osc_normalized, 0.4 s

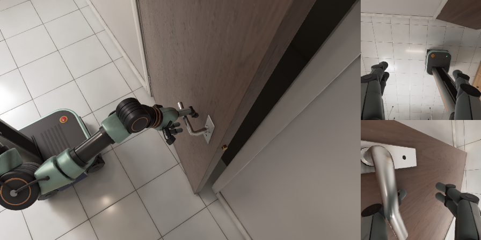R 591 -541 966, 66 -12 -74, -73 13 -67, 60, tips 0 -39 146, 12 38 147, -12 38 147. L 314 325 1122, 0 0 -100, 0 -100 0, 126, tips 0 75 145, 12 -74 147, -12 -74 147. Camera 375 -812 1757, 23 33 -91, 84 -54 2

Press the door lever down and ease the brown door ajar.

[-0.023, 0.008, 0.024, 0.000, 0.000, 0.000, -0.13, 0.000, -0.053, 0.000, 0.000, 0.052, -0.001, 0.000, 0.052, -0.001, 0.000, -0.001, 0.000, 0.000, 0.000, 0.000, -1.00, 0.000, 0.000, 0.000, 0.000, 0.000, 0.000, 0.000, 0.000, 0.000]
